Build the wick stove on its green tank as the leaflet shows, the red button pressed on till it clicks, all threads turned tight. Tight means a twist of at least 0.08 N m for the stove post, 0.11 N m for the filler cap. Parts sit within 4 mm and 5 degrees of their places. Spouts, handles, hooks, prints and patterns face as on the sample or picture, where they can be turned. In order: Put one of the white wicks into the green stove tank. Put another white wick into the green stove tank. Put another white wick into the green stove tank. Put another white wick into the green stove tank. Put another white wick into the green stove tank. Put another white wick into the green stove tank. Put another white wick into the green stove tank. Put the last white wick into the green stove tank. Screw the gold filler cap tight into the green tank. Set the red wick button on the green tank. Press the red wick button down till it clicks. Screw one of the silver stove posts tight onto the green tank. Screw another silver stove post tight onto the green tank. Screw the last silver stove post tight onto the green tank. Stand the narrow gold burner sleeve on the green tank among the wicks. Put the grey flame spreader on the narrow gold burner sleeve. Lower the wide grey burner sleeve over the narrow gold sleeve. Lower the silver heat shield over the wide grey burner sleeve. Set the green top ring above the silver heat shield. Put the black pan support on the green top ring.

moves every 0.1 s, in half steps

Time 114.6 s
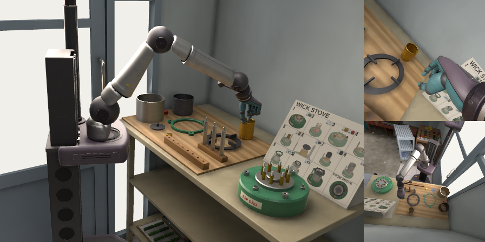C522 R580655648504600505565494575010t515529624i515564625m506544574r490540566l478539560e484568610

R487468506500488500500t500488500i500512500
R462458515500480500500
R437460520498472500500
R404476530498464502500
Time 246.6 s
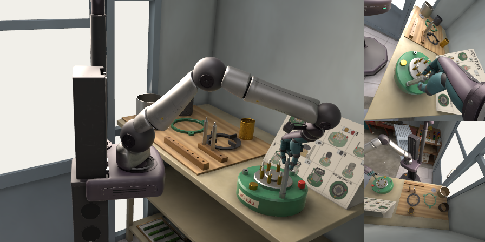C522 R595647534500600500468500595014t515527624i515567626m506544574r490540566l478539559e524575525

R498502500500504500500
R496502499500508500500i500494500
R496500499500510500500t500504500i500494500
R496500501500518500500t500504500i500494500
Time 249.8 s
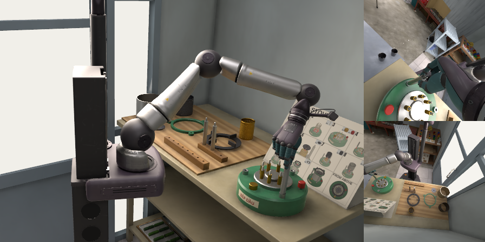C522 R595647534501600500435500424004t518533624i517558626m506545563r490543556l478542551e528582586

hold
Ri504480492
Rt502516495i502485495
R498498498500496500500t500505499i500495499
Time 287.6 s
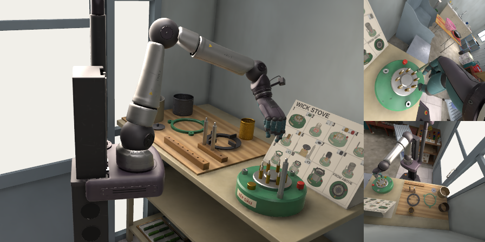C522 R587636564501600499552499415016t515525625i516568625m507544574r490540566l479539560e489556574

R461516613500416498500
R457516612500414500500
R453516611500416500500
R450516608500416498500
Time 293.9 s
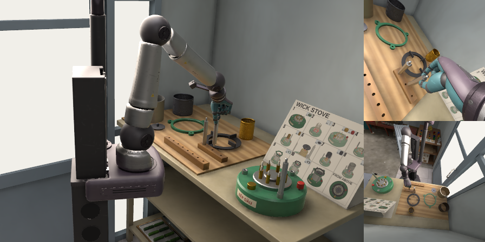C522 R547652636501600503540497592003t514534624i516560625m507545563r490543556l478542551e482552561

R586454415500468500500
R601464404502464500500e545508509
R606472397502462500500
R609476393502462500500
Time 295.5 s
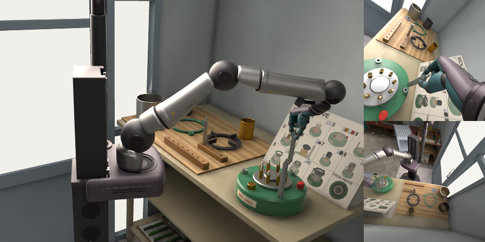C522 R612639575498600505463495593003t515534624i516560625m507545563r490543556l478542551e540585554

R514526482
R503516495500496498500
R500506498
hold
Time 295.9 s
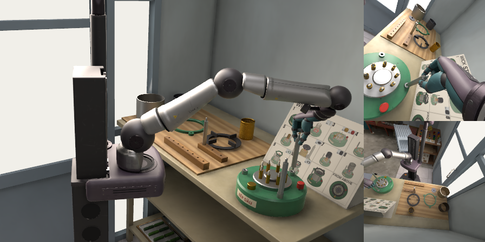C522 R614643573498600505460495591003t515534624i516560625m507545563r490543556l478542551e543589553

hold
hold
Rt502520493
hold
hold
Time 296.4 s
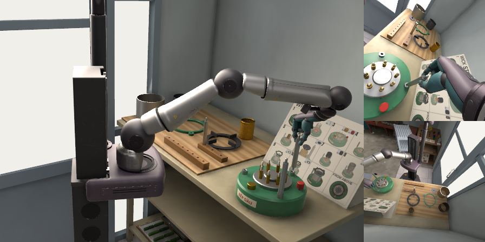C522 R615643573498600505459495591003t515534624i516560625m507545563r490543556l478542551e543589553

hold
hold
R496500501
hold
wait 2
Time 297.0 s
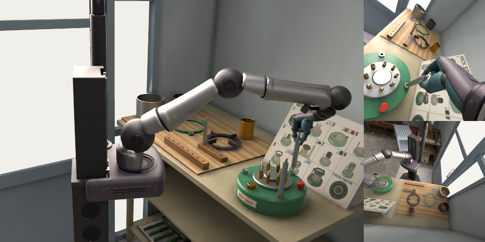C522 R614643573498600505459495591003t515534624i516560625m507545563r490543556l478542551e543589553

hold
R496510499
R494520499
R494526499
R496524499
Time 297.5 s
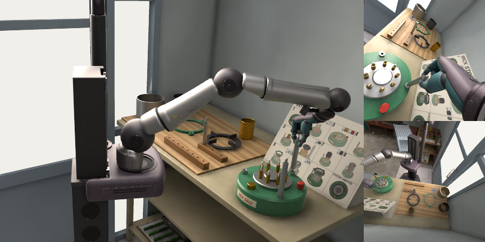C522 R614644573498600505460495591003t515534624i516560625m507545563r490543556l478542551e542588553

R496516499
hold
hold
hold
R498506502494500499500
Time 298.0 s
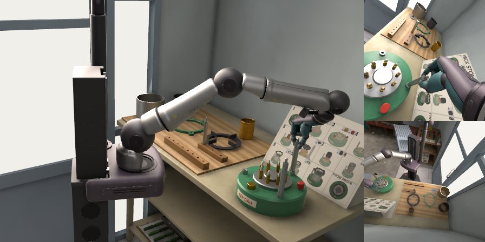C522 R614646573498600505460495591004t515534624i516559625m507545563r490543556l478542551e542588553

R496506501491500496500
hold
hold
hold
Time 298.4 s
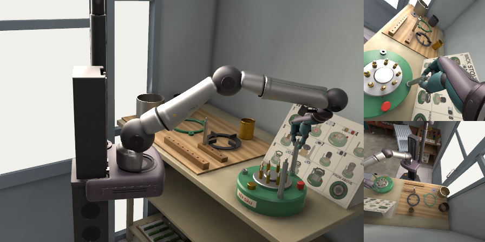C522 R614646573500600501460499591004t515534624i516559625m507545563r490543556l478542551e542587554

hold
R498506502500516500500
R498506502500536500500
R498504502500572500500
R498506502500606500500e420416521
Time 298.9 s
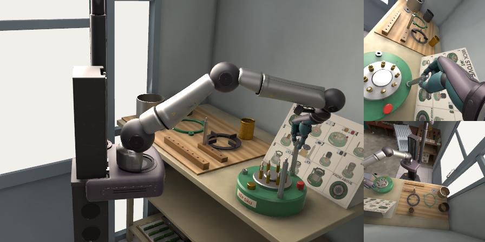C522 R614646573500600501474499597004t515533624i516559625m507545563r490543556l478542551e538583555

R498506502500630500500
R498506502500644500500
R498506500500648500500t503522492
R496506499500648500500
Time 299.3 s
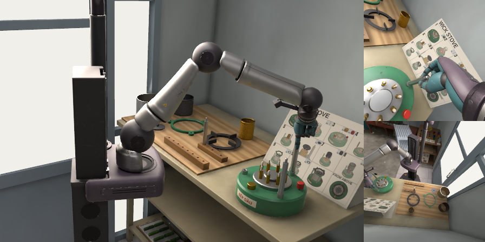C522 R614646573500600500545500589004t514533624i516558625m507545563r490543556l478542551e522569560

R496506499500644500500e404450571
R496506499500638500500
R496506497500632500500
R496508497500628498500e447518634
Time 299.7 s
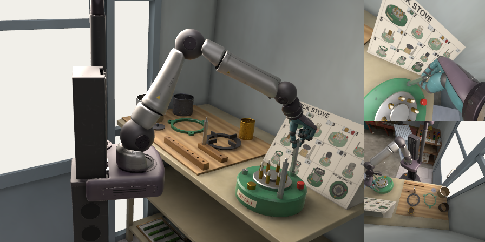C522 R614647573499600500591501542004t513533624i516559625m507545563r490543556l478542551e509562572

R496508497498626498500t506523491e461550664
R496506499498628498500t506522492e475586687
R496504499498632498500
R496504499496638499500
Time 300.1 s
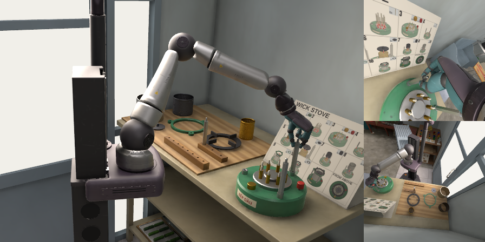C522 R614647572499600502597502475003t514534624i516559625m507545563r490543556l478542551e505572597

R496504501496644499500
R496504501496648499500
R496504501496650499500
R496504501498650500500e615620496
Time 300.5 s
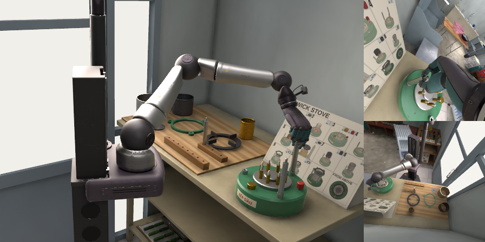C522 R614647573500600501543501410003t515534624i516559625m507545563r490543556l478542551e513595615

R496506499498638502500
R494506499498600502500
hold
R494504499500524502500
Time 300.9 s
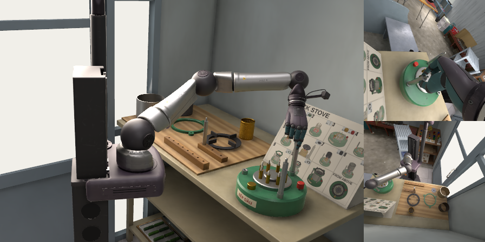C522 R614647573501600500484500401003t515534624i516559625m507545563r490543556l478542551e527607610

hold
hold
hold
R498500498500500500500
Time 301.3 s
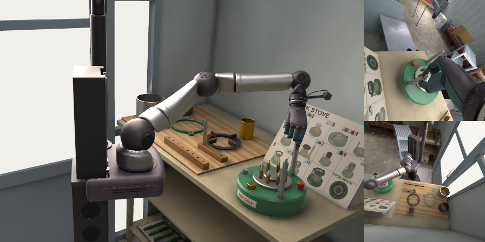C522 R614647573500600500480500402004t516534624i516559625m507545563r490543556l478542551e529607609

Rt502522492i504480492
hold
hold
hold
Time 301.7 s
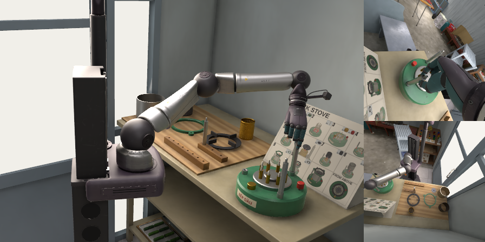C522 R614646573500600500480500402003t515534624i519559626m507545563r490543556l478542551e529607609

hold
R498504498502496500500t502515495i500485494
R498506498502490500500t501503499i500497499
R498506498502480500500t501498500i500502500
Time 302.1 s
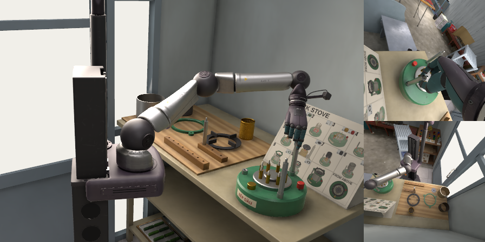C522 R614647573500600500482500402004t515533624i519559626m507545563r490543556l478542551e528607610

R498506500500466500500t500497500i500504500
R500504500500430498500t500494500i500506500m500500501r500499501l500500501
R500500500500392498500t500494500i498506500m500499505r500498504l500498504
R500496498500362498500t500496500i497504500m500498507l500499503e392404521
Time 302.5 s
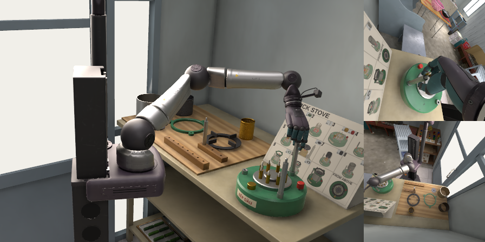C522 R614647573500600501522501403013t515527624i518566626m507545566r490542558l478541553e520602614

R499498496500350500500m499498507r500498507l500499504
R499500496498346498500i498500500m499500506r500499505
R499502496498348498500m500500505r500500504l501498504
R498502500499354496500m500500502r500500502l501498503
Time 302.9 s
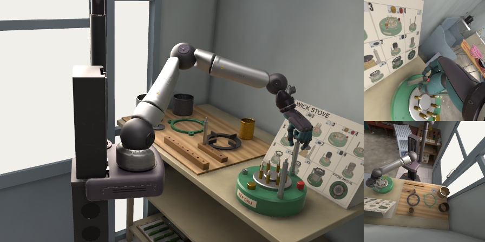C522 R614647573498600501587503451014t515526624i516567626m506543573r490540564l478540557e506581607

R498500500501364496500i499499500m500500502r500500502l501499503e492374317
R498498502501370496500r500500502
R500494502501372494500
R500492502501372494500l500500501e539472357
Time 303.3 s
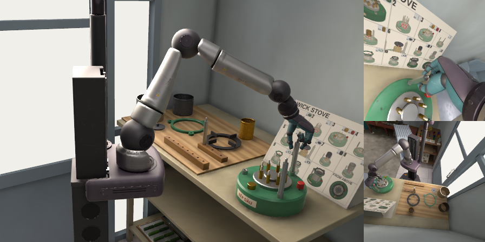C522 R614648573497600500598503519014t515526624i515567626m506543574r490540566l479539559e507564579

R500490502503364495500e558500383
R500492502503356495500m500500501
R500496502503348496500
R498498500505348497500
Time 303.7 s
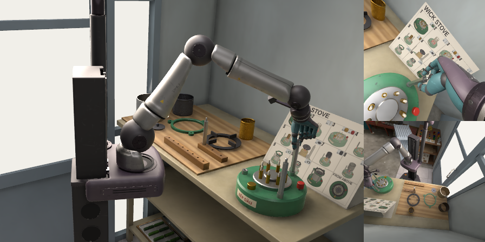C522 R614647574499600499565501576014t515526624i515567626m506543575r490540566l479539560e518566563

R497500495504386499500
R497500493502432498500
Rm500500499
R496500497500490500500t500501500
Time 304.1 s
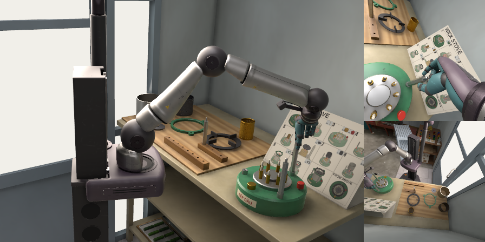C522 R614647573501600500520500598014t515526624i515567626m506543574r490540566l479539560e528572556

R496502497
hold
hold
R498502498500502500500t499505500i500494500
R498502498500504500500
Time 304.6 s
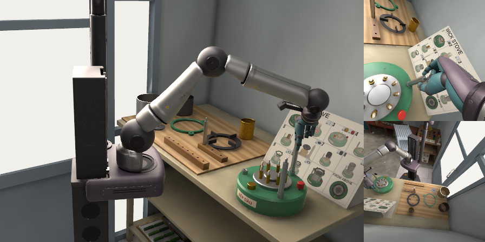C522 R614647573500600500519500598012t515528624i515566626m506543574r490540566l479539560e528573556

R496502497500508500500t500505500i501493500
R496500499500512500500t500504500i501493500
R496500499500518500500t500499500i500495500
R498500500500528500500t501507498i501491497m500500499r500500499l500500499
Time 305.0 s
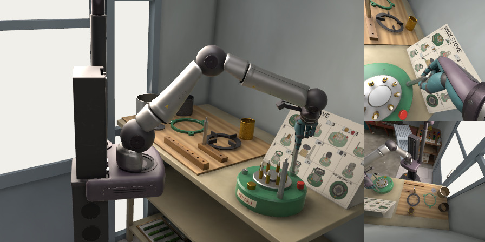C522 R614647573500600500525500597006t514531625i516560627m506543574r490540566l479539560e527572557

R498502498500560500500t503516494i503484493m500500497r500500497l501500497e456468526
R498502498500594500500t503523492i504479491
R496500497500620500500i504480491m500500497r500500497
R496500497500632500500i503479491m500500497r500500497l501500497
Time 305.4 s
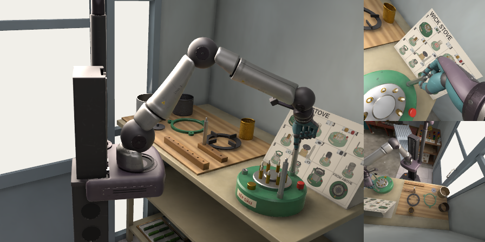C522 R614647573499600500562500579003t514532624i518558626m506543571r490540563l479539557e519566561

R496500497500632500500m500500497
R496502497498630500500t507521493m500500497r500500497e432490605
R496502497498628498500m500500497r500500497l500500498
R496502497498626498500
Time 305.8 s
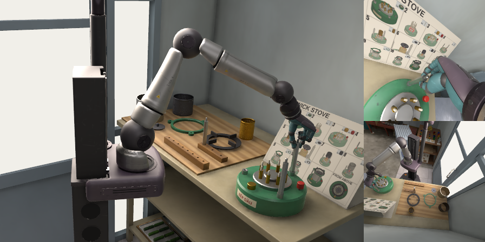C522 R614647573498600501596501528003t514533624i516559626m506543568r491540560l480539554e507563575

R496502499498628498500m500500497r500501497l500501498e474578684
R496500499498632500500
R498498502496636499500
R498498502496638499500t502520492m500501498r499501499l500501499
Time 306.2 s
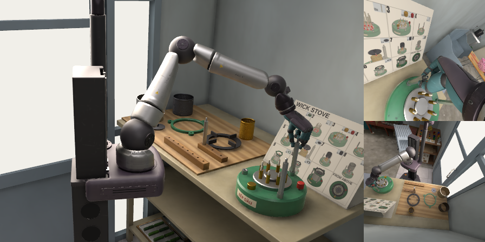C522 R614647572499600502591502459003t517533624i516559625m507544565r491541557l479540552e505576603

R498498502496638499500
R498500502496640499500
R496500501496640499500r500501499l500501499e602620512
R496500501498640502500
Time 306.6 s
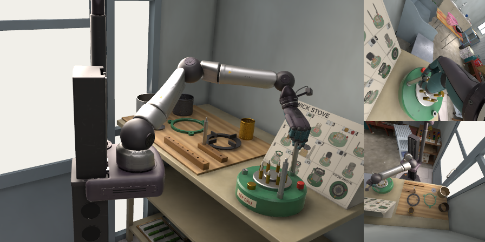C522 R614647572500600502530501405004t515533624i516559626m507545563r490542557l479541551e516597615

R496500501498612502500
R496500499498572502500
hold
hold
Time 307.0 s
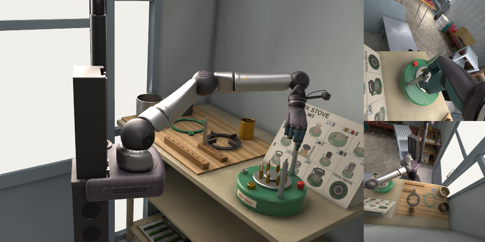C522 R614647572501600500482500402004t516533624i516559626m507545563r490542556l478542551e528606610

hold
hold
R498500500502496500500t501514495i502485494
R498500500502490500500t500504499i500495499
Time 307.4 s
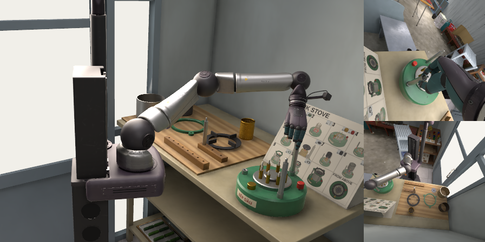C522 R614647572500600500480500402004t516533624i516559626m507545563r490542556l478542551e528606609

R498500500502480500500t500499500i500501500
R500500498500466500500t500497500i500503500
R500500498500430500500t500494500i500506499m500500501e438466533
R500500498500392500500t500493500i500507499m500499505r500498503l500499501
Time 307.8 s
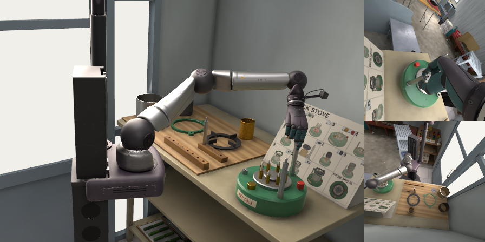C522 R614647573500600501498501400009t516530624i516563626m507545563r490542556l478542551e524604612

R498500498500362500500t499497500m500499504r500498506l500498505
R498500498500350500500i499502500m500499507r500499505l500498504e395378483
R499502496498346498500m500500505r500500503l501499506
R499504496498348498500m500500505r500500502
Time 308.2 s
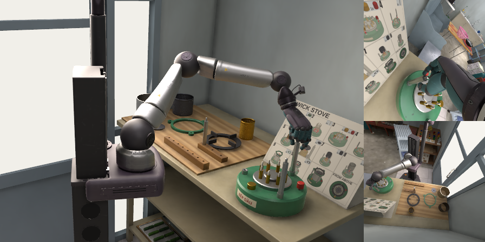C522 R614647573498600502568502427014t515527624i515568625m507543570r490541561l478539555e508587611

R498504498499356496500i500499500r500500502l501500504
R496502499501364496500m500500502r500500502l500500502
R498498502501370494500m500500502r500500502e510408314
R498494502501372494500r500500502
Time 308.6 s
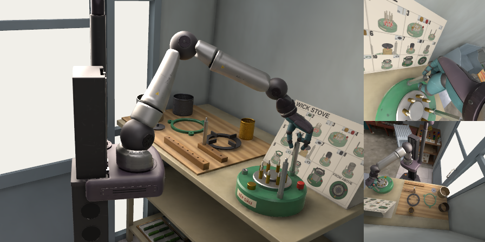C522 R614648572497600500600503494013t515527624i515567625m507543573r490541564l479539559e506566585

R500492502501372494500m499501502r500500502l500500501
R500492502503364495500m499501502e558500381
R500494502503354496500e580526406
R500496502503346496500
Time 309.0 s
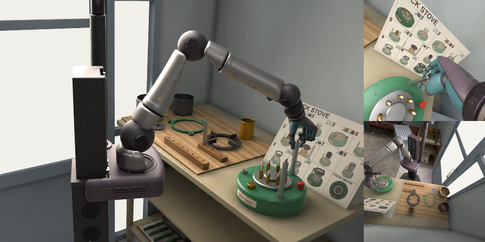C522 R614647573498600499579502561014t515527624i515567625m506544574r490540566l478539560e514564565

R498498500503348496500m500500501
R497498495504386499500
R497500493502432498500m500500499
Rm500500499
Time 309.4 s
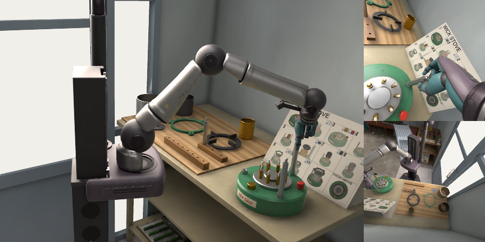C522 R614647573500600500523500597014t515527624i515567625m506544575r490540566l478539560e527572556

hold
hold
R498502498
Rt500504500i500496500
